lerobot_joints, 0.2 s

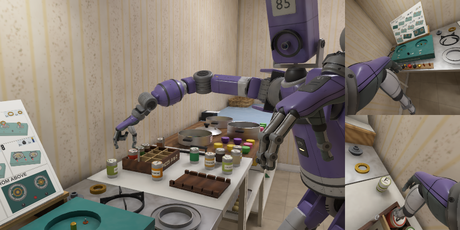R joints 127 47 -120 70 84 -40 35, 671 -331 955, 0 0 -100, 100 -6 0, 38, tips 15 11 124, 15 83 125, 6 44 74, -10 40 66. L joints 29 71 46 117 80 -106 13, 369 442 1146, 0 0 -100, -100 0 0, 96, tips 15 12 123, 21 -106 124, 4 -106 125, -13 -107 122. Torso joints 433. Base. Camera 638 829 1292, -15 -97 -17, -99 16 -1
{"right_j1.pos": 126.7, "right_j2.pos": 46.8, "right_j3.pos": -119.5, "right_j4.pos": 70.0, "right_j5.pos": 84.2, "right_j6.pos": -39.8, "right_j7.pos": 34.6, "right_grip.pos": 39, "right_thumb_x.pos": 15.4, "right_thumb_y.pos": 10.6, "right_thumb_z.pos": 124.5, "right_index_x.pos": 15.3, "right_index_y.pos": 82.8, "right_index_z.pos": 125.4, "right_middle_x.pos": 6.4, "right_middle_y.pos": 43.7, "right_middle_z.pos": 73.7, "right_ring_x.pos": -10.0, "right_ring_y.pos": 40.3, "right_ring_z.pos": 66.2, "left_j1.pos": 28.6, "left_j2.pos": 70.5, "left_j3.pos": 45.8, "left_j4.pos": 117.5, "left_j5.pos": 79.9, "left_j6.pos": -106.0, "left_j7.pos": 13.3, "left_grip.pos": 100, "left_thumb_x.pos": 15.0, "left_thumb_y.pos": 12.0, "left_thumb_z.pos": 123.1, "left_index_x.pos": 21.1, "left_index_y.pos": -105.7, "left_index_z.pos": 124.2, "left_middle_x.pos": 4.0, "left_middle_y.pos": -106.2, "left_middle_z.pos": 125.3, "left_ring_x.pos": -12.6, "left_ring_y.pos": -106.9, "left_ring_z.pos": 121.5, "t1.pos": 433.4, "forward.pos": 0.0, "left.pos": 0.0, "turn_left.pos": 0.0}

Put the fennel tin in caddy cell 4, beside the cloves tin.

{"right_j1.pos": 124.0, "right_j2.pos": 37.9, "right_j3.pos": -118.2, "right_j4.pos": 61.9, "right_j5.pos": 83.1, "right_j6.pos": -41.9, "right_j7.pos": 40.9, "right_grip.pos": 39, "right_thumb_x.pos": 15.4, "right_thumb_y.pos": 9.9, "right_thumb_z.pos": 124.4, "right_index_x.pos": 15.3, "right_index_y.pos": 83.0, "right_index_z.pos": 125.4, "right_middle_x.pos": 6.5, "right_middle_y.pos": 43.7, "right_middle_z.pos": 73.8, "right_ring_x.pos": -10.0, "right_ring_y.pos": 40.3, "right_ring_z.pos": 66.3, "left_j1.pos": 28.6, "left_j2.pos": 70.5, "left_j3.pos": 45.9, "left_j4.pos": 117.4, "left_j5.pos": 80.0, "left_j6.pos": -106.0, "left_j7.pos": 13.3, "left_grip.pos": 100, "left_thumb_x.pos": 15.0, "left_thumb_y.pos": 12.0, "left_thumb_z.pos": 123.1, "left_index_x.pos": 21.1, "left_index_y.pos": -105.7, "left_index_z.pos": 124.2, "left_middle_x.pos": 4.0, "left_middle_y.pos": -106.2, "left_middle_z.pos": 125.3, "left_ring_x.pos": -12.6, "left_ring_y.pos": -106.9, "left_ring_z.pos": 121.5, "t1.pos": 433.3, "forward.pos": 0.0, "left.pos": -0.1, "turn_left.pos": 0.0}
